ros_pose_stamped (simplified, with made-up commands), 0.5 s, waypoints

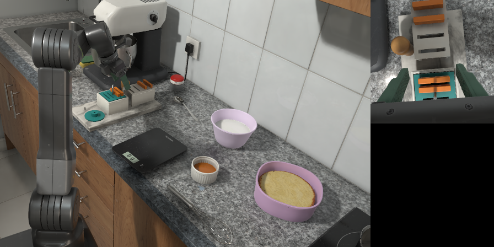R 440 420 123, 41 6 -91, 15 -99 -1, 72. Base. Camera -104 -773 808, 49 68 -55, 84 -53 11
pose: {position: {x: 0.4401, y: 0.4196, z: 0.1226}, orientation: {x: -0.974, y: -0.071, z: -0.213, w: 0.018}}
gripper: {position: 0.0721}
base: {forward: 0.0000, left: 0.0000, turn_left: 0.000}

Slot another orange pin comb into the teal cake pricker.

pose: {position: {x: 0.5241, y: 0.4332, z: 0.1226}, orientation: {x: -0.975, y: -0.075, z: -0.210, w: 0.014}}
base: {forward: 0.0000, left: -0.0001, turn_left: 0.000}
